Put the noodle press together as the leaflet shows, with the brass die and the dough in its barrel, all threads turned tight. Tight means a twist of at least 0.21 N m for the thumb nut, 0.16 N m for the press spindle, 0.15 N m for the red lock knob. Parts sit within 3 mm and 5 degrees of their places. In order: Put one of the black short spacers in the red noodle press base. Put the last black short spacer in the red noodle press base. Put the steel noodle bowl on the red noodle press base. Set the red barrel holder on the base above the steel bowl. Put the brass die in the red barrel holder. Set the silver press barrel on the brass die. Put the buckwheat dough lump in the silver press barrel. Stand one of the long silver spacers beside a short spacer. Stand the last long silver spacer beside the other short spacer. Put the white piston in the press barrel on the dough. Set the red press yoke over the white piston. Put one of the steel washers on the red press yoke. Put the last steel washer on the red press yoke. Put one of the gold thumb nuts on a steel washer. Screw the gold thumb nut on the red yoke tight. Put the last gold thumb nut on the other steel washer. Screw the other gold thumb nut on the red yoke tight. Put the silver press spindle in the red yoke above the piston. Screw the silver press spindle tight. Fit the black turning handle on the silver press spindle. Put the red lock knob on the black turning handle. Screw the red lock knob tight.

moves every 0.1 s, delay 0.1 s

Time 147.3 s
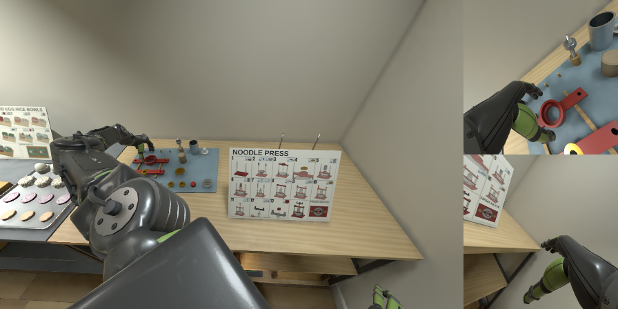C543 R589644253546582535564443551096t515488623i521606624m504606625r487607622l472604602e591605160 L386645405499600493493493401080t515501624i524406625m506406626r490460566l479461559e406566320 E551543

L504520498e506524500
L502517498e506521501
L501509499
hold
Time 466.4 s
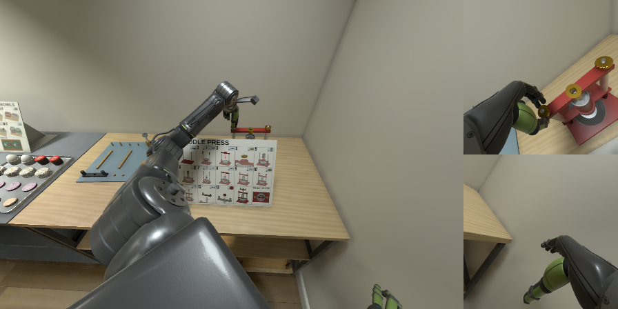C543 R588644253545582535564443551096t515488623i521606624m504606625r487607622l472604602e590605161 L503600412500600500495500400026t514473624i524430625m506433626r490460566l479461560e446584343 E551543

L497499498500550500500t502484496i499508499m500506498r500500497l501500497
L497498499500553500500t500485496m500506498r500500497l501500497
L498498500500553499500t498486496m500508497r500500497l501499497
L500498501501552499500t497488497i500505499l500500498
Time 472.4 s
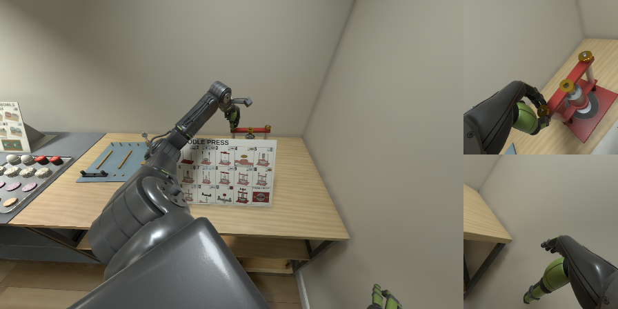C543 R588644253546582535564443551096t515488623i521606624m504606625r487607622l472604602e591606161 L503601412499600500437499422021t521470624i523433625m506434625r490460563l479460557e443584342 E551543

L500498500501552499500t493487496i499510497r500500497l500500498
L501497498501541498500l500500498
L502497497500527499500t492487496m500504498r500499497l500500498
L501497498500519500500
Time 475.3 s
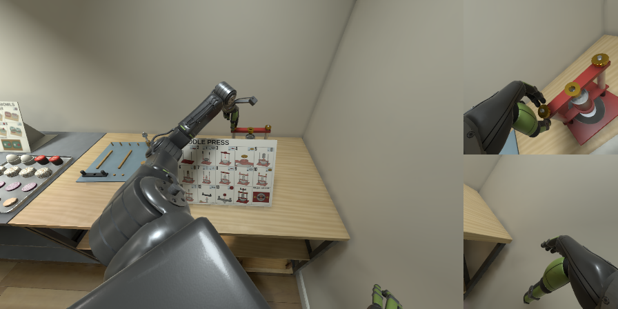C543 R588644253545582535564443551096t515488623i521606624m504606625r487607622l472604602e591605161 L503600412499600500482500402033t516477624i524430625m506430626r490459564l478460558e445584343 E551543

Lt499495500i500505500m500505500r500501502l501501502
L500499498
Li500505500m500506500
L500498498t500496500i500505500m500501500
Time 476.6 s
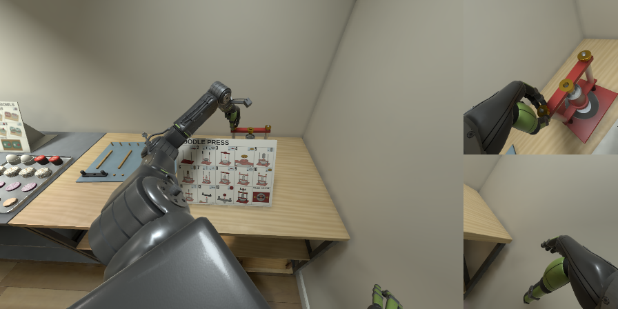C543 R588644253545582535564443551096t515488623i521606624m504606625r487607622l472604602e591605160 L503601412499600500453499412019t519470624i523436625m505436625r491460561l479461555e442583342 E551543

L500498498501528499500t497474490i498515495m500513495l500499498
L500498498501524499500t495474489i498517494m501513494r499499498l500499498
L500498498500517500500t493474489
L500498498500500500500t491474489r500499498l500499499
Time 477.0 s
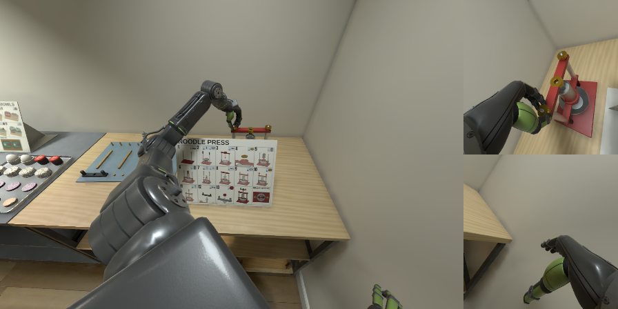C543 R588644253545582535564443551096t515488623i521606624m504606625r487607622l472604602e591605160 L503601412499600501426500433017t523469624i523436625m506438625r490459558l479460552e441581342 E551543

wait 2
Lt490474489i498516495m500512495r499499499l500499499
hold
Lt489474489r500498499
L500498498500506500500
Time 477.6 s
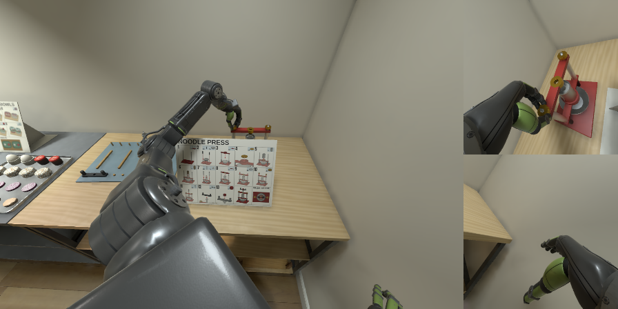C543 R588644253545582535564443551096t515488623i521606624m504606625r487607622l472604602e591605160 L503601412499600501430500429018t521469624i524436626m506437625r490458556l478458551e441581342 E551543

L500498498500514500500
L500498499500515500500t488474488
hold
hold
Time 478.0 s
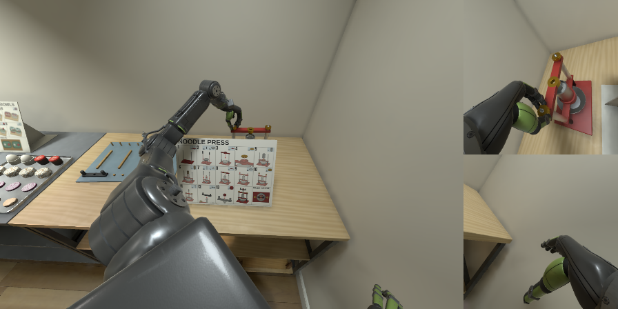C543 R588644253545582535564443551096t515488623i521606624m504606625r487607622l472604602e591605160 L503601412500600501420500440018t520470624i523436625m506437625r490457556l478458551e442581343 E551543

Lt487473489i499514495
hold
hold
L499498499
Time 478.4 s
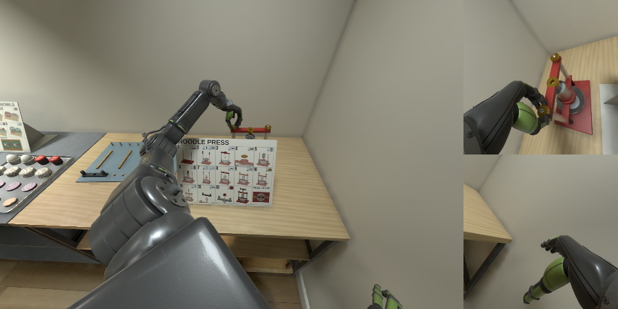C543 R588644253545582535564443551096t515488623i521606624m504606625r487607622l472604602e591605161 L503601412500600501420500440018t519470624i525437625m506437625r490457556l478458551e442581343 E551543

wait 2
Lt491480493i498509497m500508497
Lt497494498i499503499m500502499
Lt500501500i500499500m500499500
Lt499503500i500497500m500497500
Lt498505500i500495500m500495500
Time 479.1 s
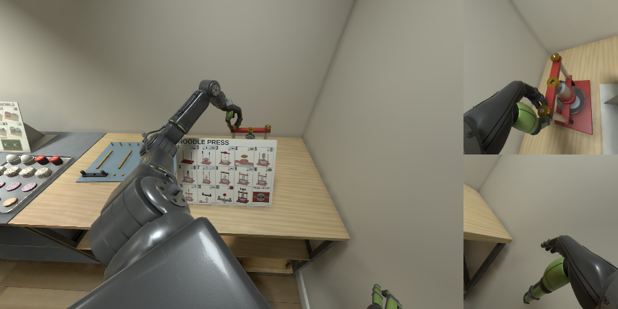C543 R588644253545582535564443551096t515488623i521606624m504606625r487607622l472604602e591605161 L503601412500600501420500441024t521473624i525434625m506434625r490457556l478458551e442581343 E551543

L499498498t495507500i500493500m500492500r500501502l501502503
Lt495506500i499495500m500495500r500502506l501502505
Lt497502500i499498500r500502504l500501504
L500496498r500503504l500500502
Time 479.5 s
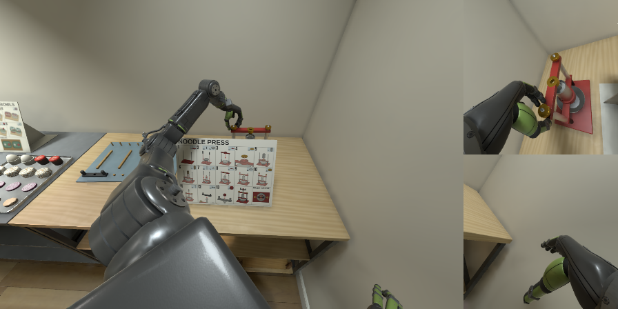C543 R588644253545582535564443551096t515488623i521606624m504606625r487607622l472604602e591605160 L503601412500600501419500441035t516479624i524428625m506428625r490459560l479460555e442581343 E551543

L500486498t499499500r500502503l500500502
L500476499r500501503
L500474499l500500502
L500479499r500500502l500500502
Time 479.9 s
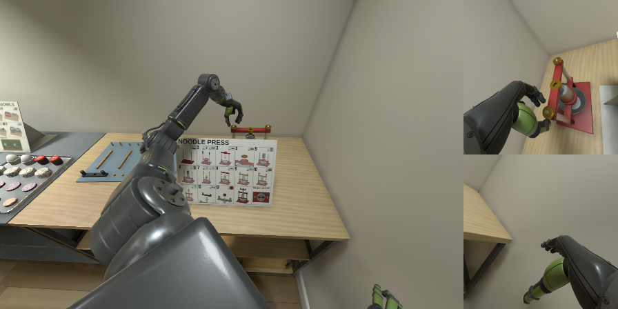C543 R588644253545582535564443551096t515488623i521606624m504606625r487607622l472604602e591605160 L503593412500600501419500441034t515478624i524429625m506428625r490461564l478460557e443578344 E551543

L500488499
Lr500499501
L500498498r500499501l501500501
hold
B499501500
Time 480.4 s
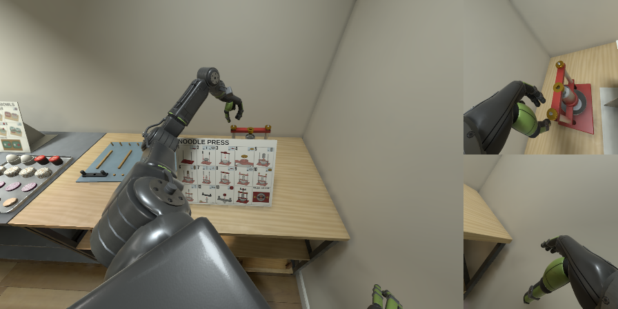C543 R588644253545582535564443551096t515488623i521606624m504606625r487607622l472604602e591605160 L503590412500600501419500441034t515478624i524429625m506428625r491460566l479461559e444577345 E551543

B495507500
B489517500
B481528500
B474538499
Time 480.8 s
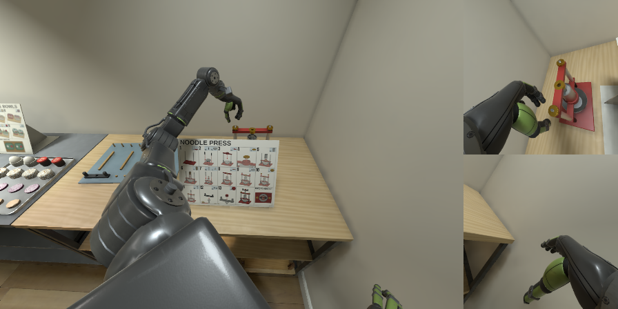C542 R587645253545582535565443551096t515488623i521606624m504606625r487607622l472604602e591605160 L501590412499600501419500441034t515478624i524429625m506428625r491460566l479461559e443576345 E551543

B470546499
B467550499
B465551500
B466549500
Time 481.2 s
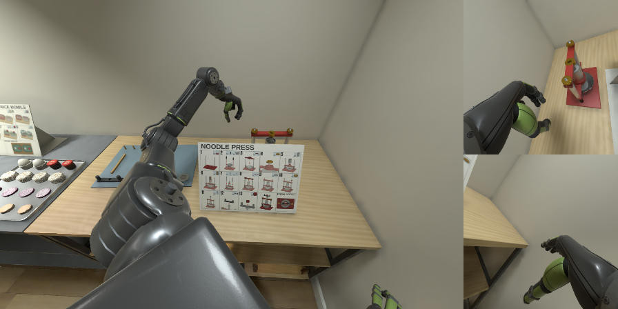C543 R588644253546582534564443551096t515488623i521606624m504606625r487607622l472604602e594605159 L503590412500600501419500441034t515478624i524429625m506428625r491460566l479461559e447576344 E551543

B470546499
B474539499
B479530500
B487520500
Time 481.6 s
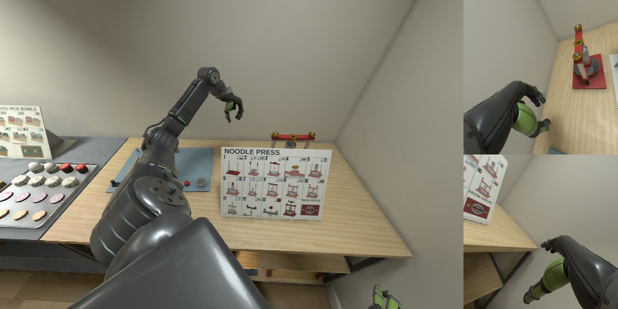C543 R589644253546582534564443551096t515488623i521606624m504606625r487607622l472604602e592605159 L503590412500600501419500441034t515478624i524429625m506428625r491460566l479461559e446576344 E551543

B495509500
hold
hold
hold
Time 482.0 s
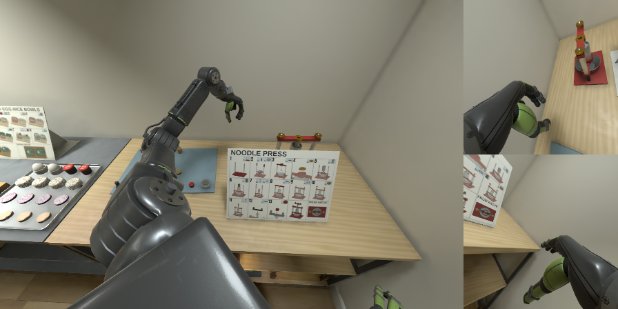C543 R588644253545582535565443551096t515488623i521606624m504606625r487607622l472604602e590605160 L503590412499600501419500441034t515478624i524429625m506428625r491460566l479461559e443577345 E551543

hold
hold
hold
hold
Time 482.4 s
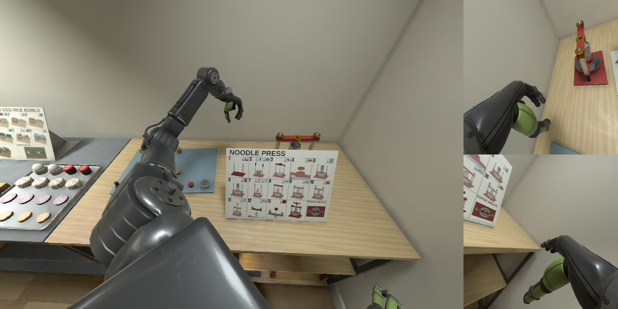C543 R588644253546582535564443551096t515488623i521606624m504606625r487607622l472604602e591605160 L503590412500600501420500441034t515478624i524429625m506428625r491460566l479461559e444576345 E551543

hold
hold
L488499501500496500500t500504500i500496500m500496500
L475500504500491500500
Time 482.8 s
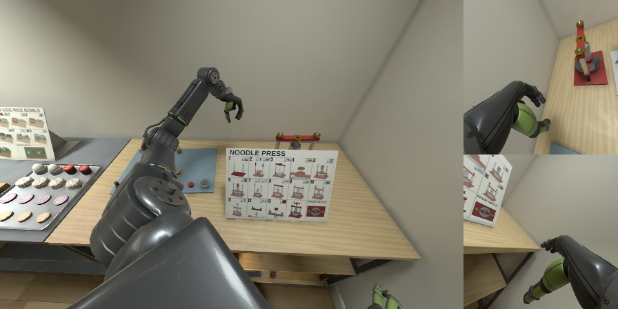C543 R588644253545582535564443551096t515488623i521606624m504606625r487607622l472604602e590605160 L501590412499600501421500439036t515479624i524428625m506428625r491460566l479461559e442576345 E551543

L462506506500487500500
L454512508500484500500
L450515508500482500500
L450516508500481501500e484514485
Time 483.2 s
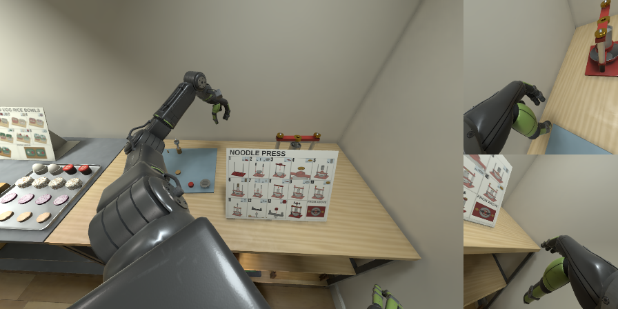C543 R588644253545582535564443551096t515488623i521606624m504606625r487607622l472604602e591605160 L483595416500600500437500422042t515482624i524425625m506425625r491460566l479461559e431577339 E551543

L450517507500481501500
L449518507500482501500
L449519506500482501500
L450520505500481501500
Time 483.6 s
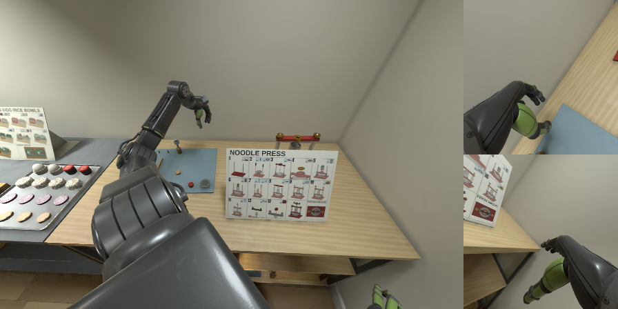C543 R588644253545582535564443551096t515488623i521606624m504606625r487607622l472604602e591605160 L461603420500600500460500408042t515482624i524425625m506425625r491460566l479461559e427584333 E551543

L450520506500481501500
L451520506499482501500
L451520506499482501500
L452520506500481501500
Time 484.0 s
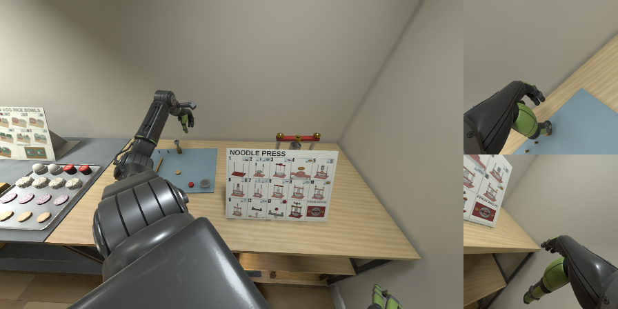C543 R588644253545582535564443551096t515488623i521606624m504606625r487607622l472604602e591605160 L439612424500600499487499401042t515482624i524425625m506425625r491460566l479461559e425588329 E551543

L455520506500482501500
L460519506500484501500
L472518504500489501500
L486516502500494501500
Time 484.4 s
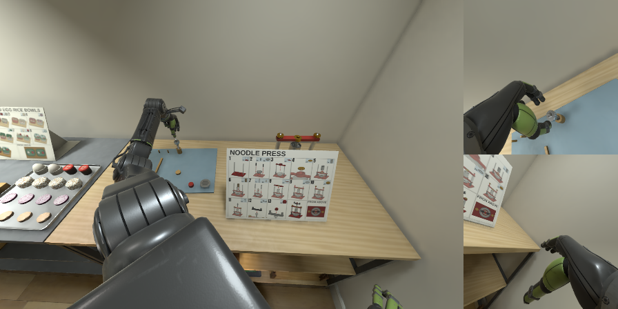C543 R588644253546582535564443551096t515488623i521606624m504606625r487607622l472604602e591605160 L422621427500600499510499401042t515482624i524425625m506425625r491460566l479461559e425589329 E551543

L495510500
hold
hold
hold
hold
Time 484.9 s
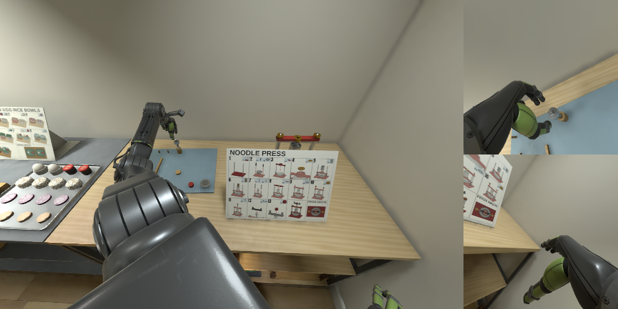C543 R588644253546582535564443551096t515488623i521606624m504606625r487607622l472604602e591605160 L421623427499600499512499401042t515482624i524425625m506425625r491460566l479461559e425589329 E551543

L501499499
L502499499
L502499499
hold
hold
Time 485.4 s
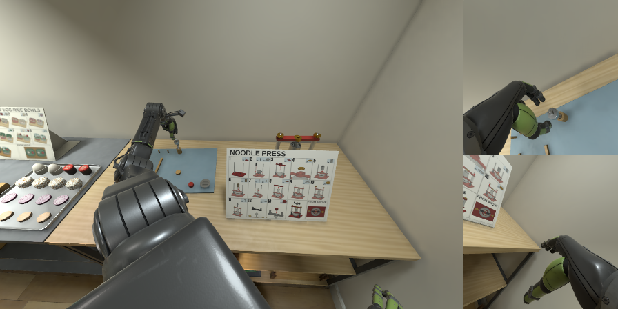C543 R588644253546582535564443551096t515488623i521606624m504606625r487607622l472604602e591605160 L421624427499600499512499401042t515482624i524425625m506425625r491460566l479461559e425590329 E551543

L502511499501500500500
L503523500502500499500
L502526500
L501520499
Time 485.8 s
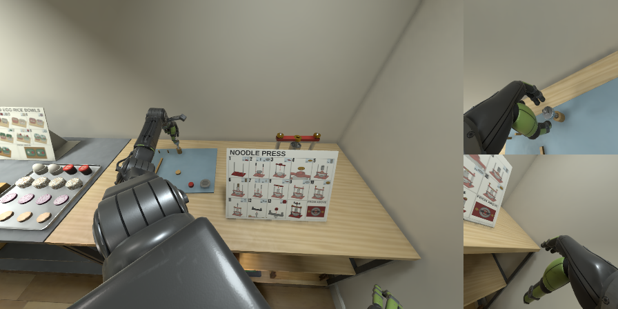C543 R588644253546582535564443551096t515488623i521606624m504606625r487607622l472604602e591605160 L422632428500600500512500401042t515482624i524425625m506425625r491460566l479461559e427593328 E551543

L501511498
L501503499
hold
Lt500494500i500506500m500506500
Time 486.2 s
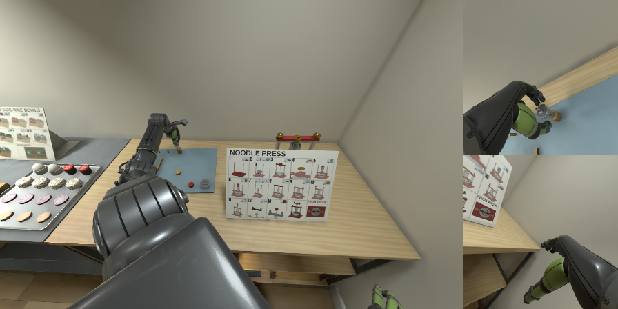C543 R588644253545582535564443551096t515488623i521606624m504606625r487607622l472604602e591605160 L422635428500600501512501401042t515482624i524425625m506425625r491460566l479461559e428594327 E551543

Lt500488500i500512500m500512500
Lt500488500i500512500m500512500
Lt500499500i500501500m500501500
Lt501494498i499502499m500502498r500500499l500500499
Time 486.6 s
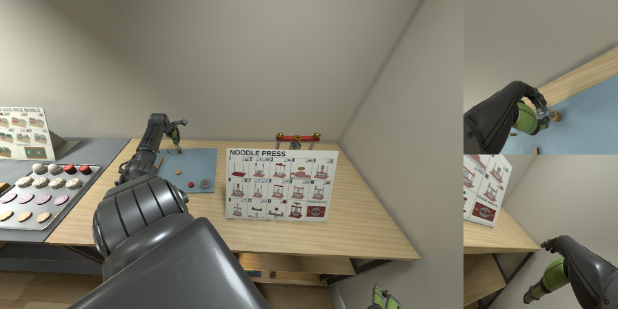C543 R588644253546582535564443551096t515488623i521606624m504606625r487607622l472604602e591605160 L422635428500600501512501401025t515474624i524434626m506433626r491460566l479461559e428594327 E551543

Lt501487496i499505498m500505497r500500497l500500497
Lt501484496i499508498m500508497
Lt501486496r500500497l500500497
Lt501491498i499506498m500506498r500500497
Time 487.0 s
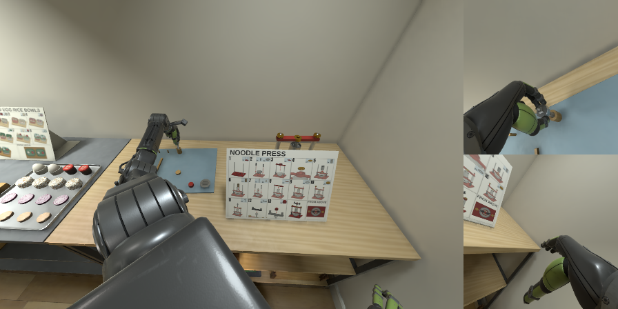C543 R588644253546582535564443551096t515488623i521606624m504606625r487607622l472604602e591605160 L422635427500600501512501401022t515471624i524435625m506434625r491460563l479460556e428594327 E551543

Ll501499498
Lr499500497l501499498
L500496499i499505499l500499498
L500485499r500499497l500500498
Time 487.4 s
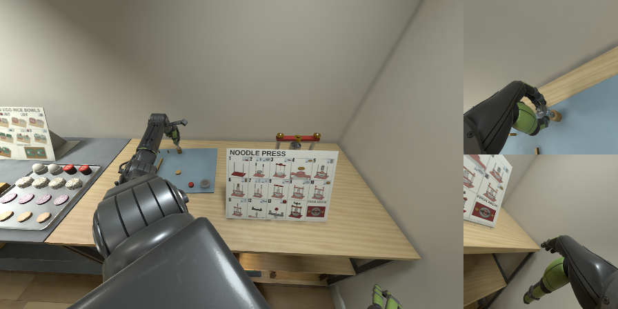C543 R588644253546582535564443551096t515488623i521606624m504606625r487607622l472604602e591605160 L422635427500600500512500401022t515472624i524435625m506434625r490460559l479459554e428594327 E551543

L502472499
L508460499t500490498r500499498l500499498
L516454499t500489497r499499499
L530458499t500487497i499506498m499507498r499499499
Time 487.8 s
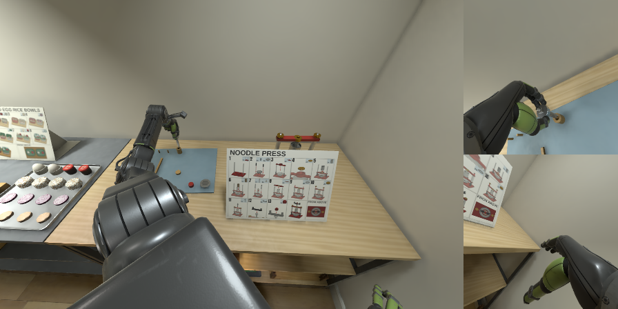C543 R589644253546582535564443551096t515488623i521606624m504606625r487607622l472604602e591605160 L427618427500600501512501401022t515472624i524435625m506434625r490459557l478458551e426590329 E551543

L542467499t501486496i499507498r500498499e502489509
L548471499t501485496m500508498
L548471499499501500500t502484495i499508498m500509497
L549472498
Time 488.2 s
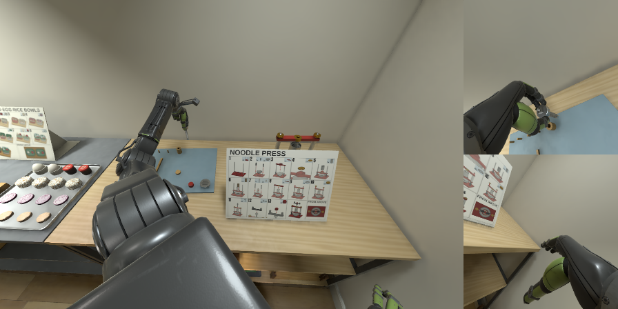C543 R588644253546582535564443551096t515488623i521606624m504606625r487607622l472604602e591605160 L447605427499600500512500401021t515471624i524435625m506434625r490457556l478458551e428585333 E551543

L549474497
L550477496500501499500
L551478496
L552481495
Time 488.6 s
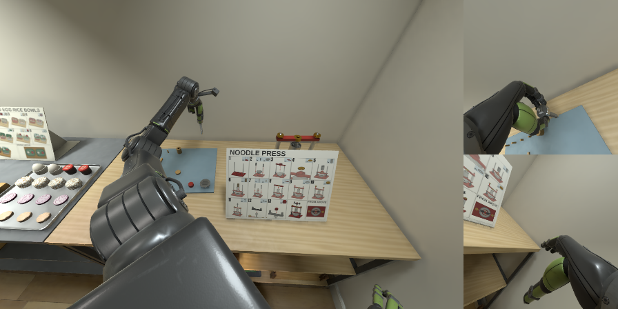C543 R588644253546582535564443551096t515488623i521606624m504606625r487607622l472604602e591605160 L466597426499600500511500401021t515471624i524435625m506434625r490457556l478458551e433578340 E551543

L552483495500501500500
L553485494500502500500
L554486493
L554487493
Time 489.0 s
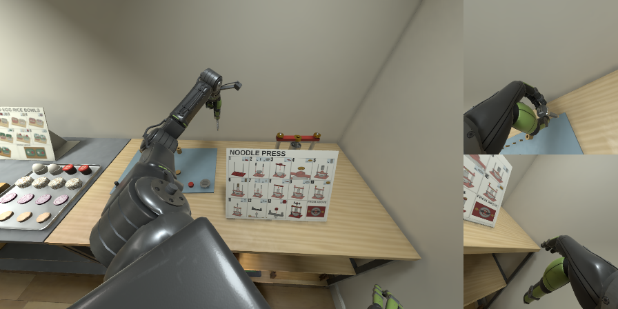C543 R588644253546582535564443551096t515488623i521606624m504606625r487607622l472604602e591605160 L488591423499600500510500401021t515471624i524435625m506434625r490457556l478458551e448578346 E551543

L554487493501502500500
L553487492
L553488492500501499500t500485496
L553488492500501499500
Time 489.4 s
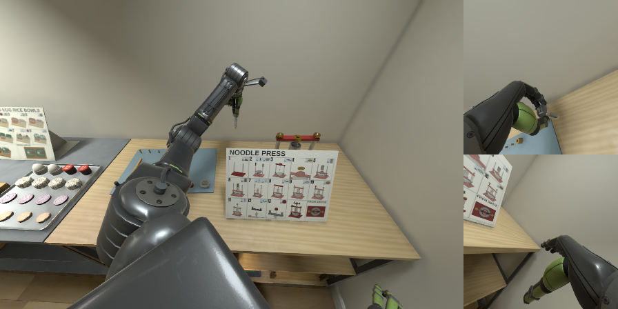C543 R588644253546582535564443551096t515488623i521606624m504606625r487607622l472604602e591605160 L512587421499600500509500400021t515471624i524435625m506434625r490457556l478458551e467577349 E551543

L553488492
L552488492501501500500
L552488490
L552489488500501500500
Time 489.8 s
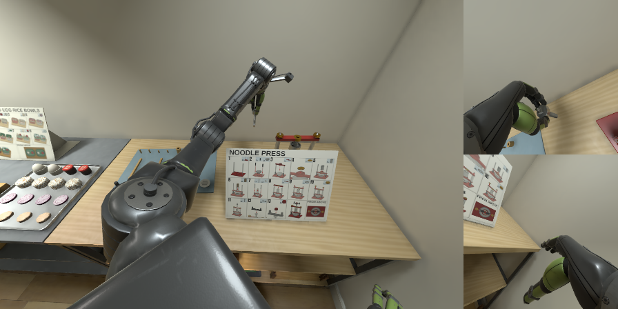C543 R588644253545582535564443551096t515488623i521606624m504606625r487607622l472604602e590605160 L537582417499600500507500400021t514471624i524436625m506434625r490457556l478458551e486572349 E551543

L552489486500501500500
L551490482501501500500
L549490478501501500500
L546492473
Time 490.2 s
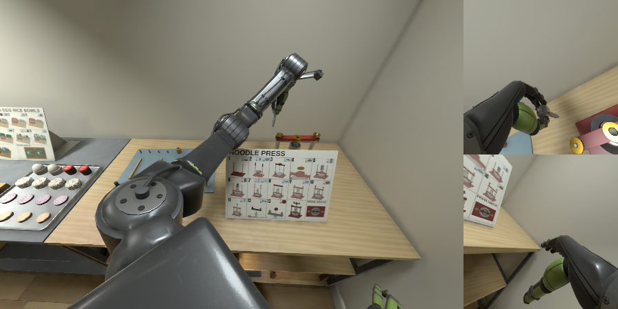C543 R588644253545582535564443551096t515488623i521606624m504606625r487607622l472604602e590606160 L557579410499600500506500400021t514471624i524436625m506434625r490457556l478458551e504565344 E551543

L543493469
L540494467
L535495469
L524502477
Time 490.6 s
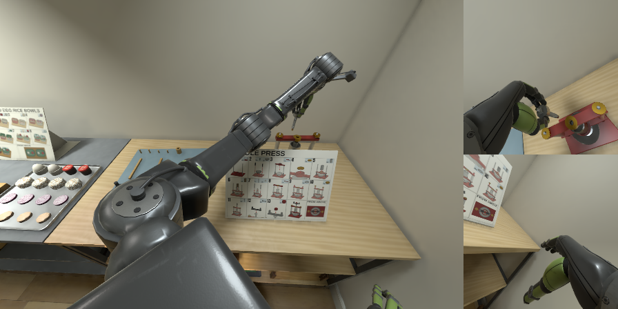C543 R588644253545582535564443551096t515488623i521606624m504606625r487607622l472604602e590606161 L574577397499600500506500400021t514471624i524436625m506434625r490457556l478458551e516562337 E551543

L512507486
L504507494
hold
hold
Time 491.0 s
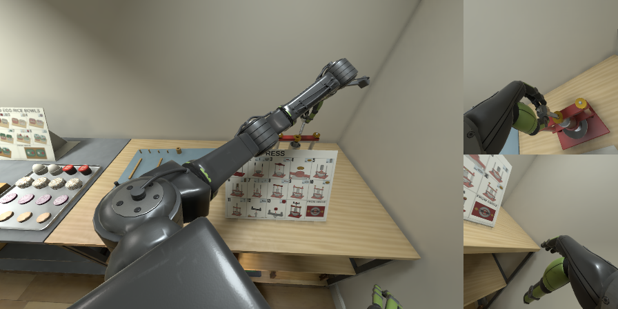C543 R588644253545582535564443551096t515488623i521606624m504606625r487607622l472604602e590605160 L578580394499600500506500400021t514472624i524436625m506435625r490457556l478458551e518563335 E551543

hold
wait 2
L497498499
hold
hold
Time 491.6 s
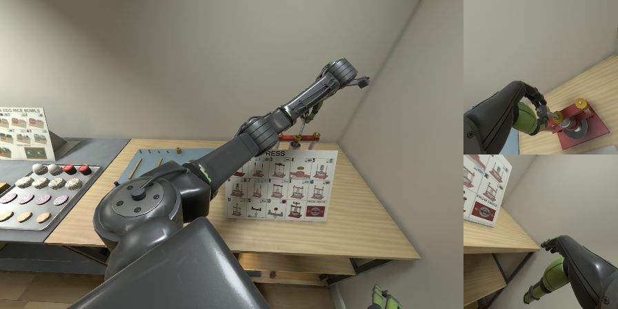C543 R588644253545582535564443551096t515488623i521606624m504606625r487607622l472604602e590605160 L578580394499600500506500400021t514472624i524436625m506435625r490457556l478458551e518563335 E551543

hold
L498500500
L497502501
L497503501500499500500
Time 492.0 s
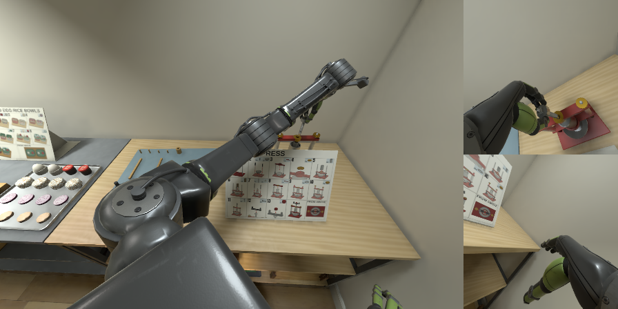C543 R588644253545582535564443551096t515488623i521606624m504606625r487607622l472604602e590605161 L577580394499600500506500400021t514472624i524436625m506435625r490457556l478458551e517564336 E551543

L498503500t502484495
L499503499e497500501
L499503499
L498503499
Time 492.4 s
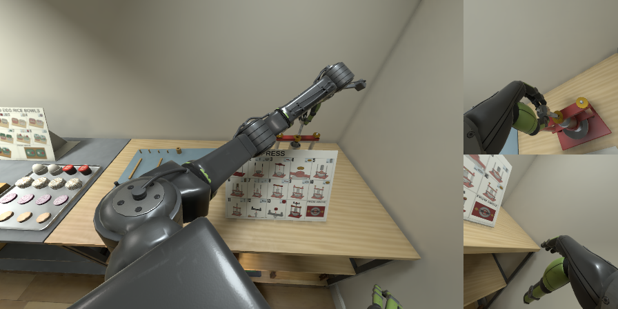C543 R588644253545582535564443551096t515488623i521606624m504606625r487607622l472604602e590605160 L577582394499600500507501400021t515471624i524436625m506434625r490457556l478458551e516564336 E551543

L498504499
L498504499
L499504500
L499504500
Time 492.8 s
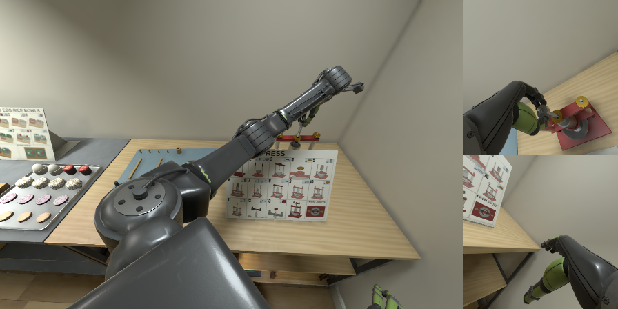C543 R588644253545582535564443551096t515488623i521606624m504606625r487607622l472604602e590606160 L577585395499600500507500400021t515471624i524436625m506434625r490457556l478458551e516566336 E551543

L498503499
L498502499
hold
hold
L499501499499523500500
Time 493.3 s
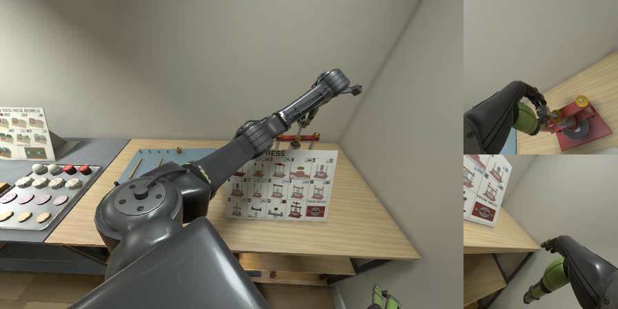C543 R588644253545582535564443551096t515488623i521606624m504606625r487607622l472604602e590606161 L577586395499600501507501400021t515471624i524436625m506434625r490457556l478458551e516567336 E551543

L498500499499546500500
L498500499500555499500
L498500500500556499500
L498500500500555500500
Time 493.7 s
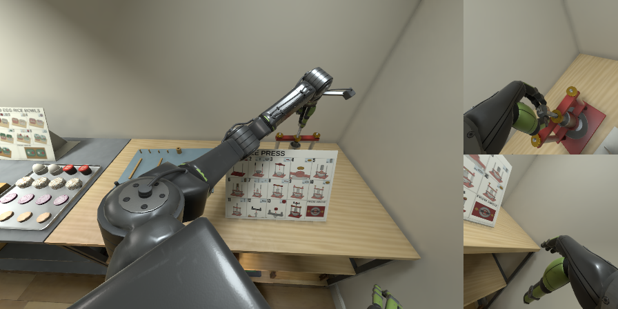C543 R588644253545582535564443551096t515488623i521606624m504606625r487607622l472604602e590605161 L577586395499600501445500416021t516471624i524436625m506435625r490457556l478458551e503573342 E551543

L499500500500553499500t499487497i499507499m500507498
L499500500500545499500t499495499i500503499m500502499e499481505
L499500500500537499500t500501500i500499500m500499500
L499500501500533499500t500502500i500496500m500496500
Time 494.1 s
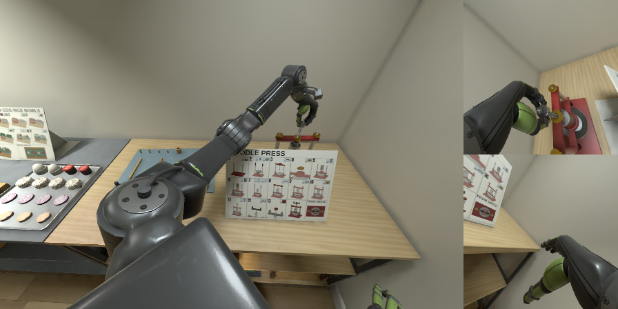C543 R588644253545582535564443551096t515488623i521606624m504606625r487607622l472604602e590605161 L577586395499600501404500474022t516472624i524435625m506435625r490457556l478458551e503566345 E551543

L499500500t499503500
L499499498500492500500i500498500
L499499498501474500500m500499500
L499498498501466500500i500499500e494529497
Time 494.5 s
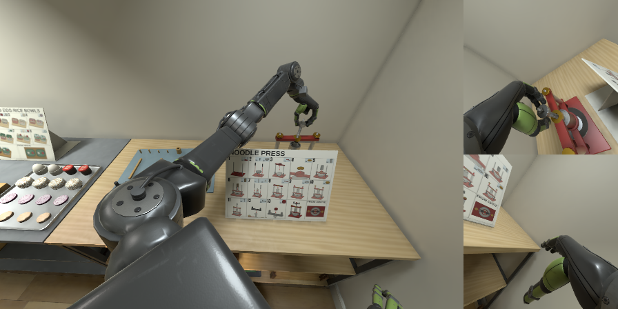C543 R588644253545582535564443551096t515488623i521606624m504606625r487607622l472604602e590605160 L576587395499600501401500483029t516475624i524432625m506431625r490457556l478458551e502567344 E551543

L499498498500457500500m500499500r500502503l500500503
L500499498499449500500i500499500r500502507l500501503
L501499498500446500500r500502506l501502506
L502498498501445500500t499496500i500505500m501505500r500501507l501502506
